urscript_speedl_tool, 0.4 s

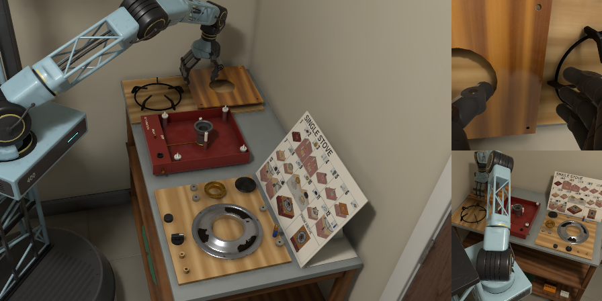R -16 1146 1777, -14 99 -4, -95 -15 -28, 96, tips 0 -61 176, 30 58 178, 0 58 178, -30 58 178. Base. Camera 1247, 5 65 75, 100 -8 0

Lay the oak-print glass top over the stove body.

speedl(in_tool([-0.004, -0.006, 0.018, 0.01, 0.00, 0.00]), a=5)
rq_move(95)
set_thumb([0.000, 0.000, 0.000])
set_index([0.000, 0.000, 0.000])
set_middle([0.000, 0.000, 0.000])
set_ring([0.000, 0.000, 0.000])
set_base([0.000, 0.000, 0.000])
